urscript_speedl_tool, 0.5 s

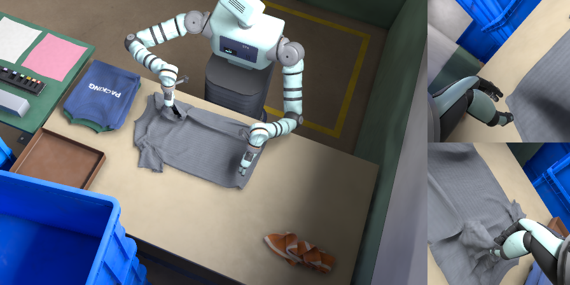R -118 1733 1131, 5 93 36, -15 36 -92, 0, tips 13 32 105, 18 40 105, 3 39 106. L 219 1768 819, 0 100 1, 38 -1 93, 36, tips 13 -15 105, 18 -63 106, 3 -63 105. Base. Camera 2671, 4 88 47, 100 -5 0

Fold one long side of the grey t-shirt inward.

speedl(in_tool([0.026, -0.116, 0.020, 0.16, -0.04, -0.11]), a=5) # right
rq_move(255) # right
set_thumb([0.000, 0.000, 0.000]) # right
set_index([0.000, 0.000, 0.000]) # right
set_middle([0.000, 0.000, 0.000]) # right
speedl(in_tool([0.000, 0.000, 0.000, 0.00, 0.00, 0.00]), a=5) # left
rq_move(143) # left
set_thumb([0.000, 0.000, 0.000]) # left
set_index([0.000, 0.000, 0.000]) # left
set_middle([0.000, 0.000, 0.000]) # left
set_base([0.000, 0.000, 0.000])
